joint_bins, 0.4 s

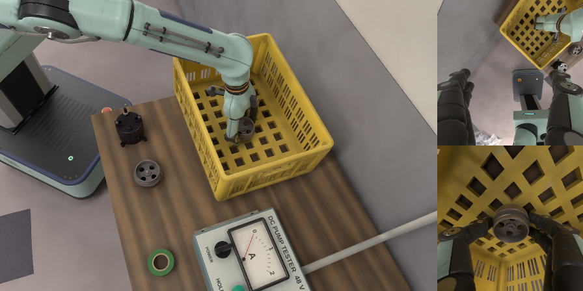R joints -15 80 9 45 -57 62 -69, 807 32 38, 24 1 -97, 0 100 1, 64, tips 0 -43 176, 15 43 178, -15 43 178. L joints -12 29 -6 68 -50 104 67, 635 251 424, 0 0 -100, 0 -100 0, 152, tips 0 92 177, 15 -91 178, -15 -91 178. Torso joints 474. Camera 871 -476 847, -11 46 -88, 91 41 10

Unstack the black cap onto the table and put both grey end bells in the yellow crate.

130 128 134 128 121 130 130 111 128 102 135 128 150 133 128 149 133 128 128 128 128 128 129 128 255 128 128 128 128 128 128 128 128 128 127
